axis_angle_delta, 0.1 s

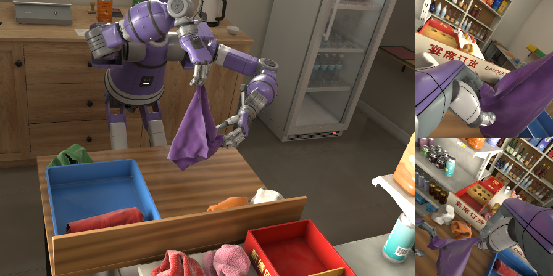R 599 -14 393, -2 9 -100, 98 20 0, 0, tips 13 41 125, 20 52 126, 4 50 126, -13 47 121. L 588 96 180, 0 -91 -41, -100 0 0, 36, tips 15 -21 124, 21 -72 125, 4 -72 125, -13 -72 122. Base. Camera 1686 -533 927, -75 40 -52, 38 91 16

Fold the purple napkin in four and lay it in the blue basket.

right position: 0.0 0.0 0.0; thumb: 0.4 2.0 -0.8; index: 0.0 -1.4 -0.6; middle: 0.0 -0.6 -0.3; ring: 0.0 0.1 0.0
left position: -0.2 2.0 0.3; rotation: -0.95 -0.32 0.00 1.0; gripper: 3.6; thumb: 0.0 0.0 0.0; index: 0.0 0.0 0.0; middle: 0.0 -0.1 0.0; ring: 0.0 0.0 0.0
base: 0.0 0.0 0.0
